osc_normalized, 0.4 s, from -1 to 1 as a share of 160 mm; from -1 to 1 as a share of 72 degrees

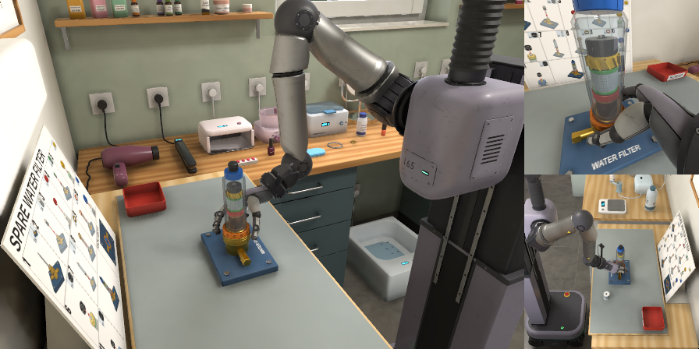R 464 -125 72, 48 59 -65, 77 -64 -2, 71, tips 13 -3 104, 20 81 105, 5 81 105, -8 34 55. Base. Camera 652 501 533, -33 -83 -45, -93 37 -1

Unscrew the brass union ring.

[0.000, 0.003, -0.005, -0.005, 0.000, -0.551, -0.77, 0.000, 0.000, 0.000, 0.000, 0.000, 0.000, 0.000, 0.000, 0.000, 0.000, 0.000, 0.000, 0.000, 0.000, 0.000]
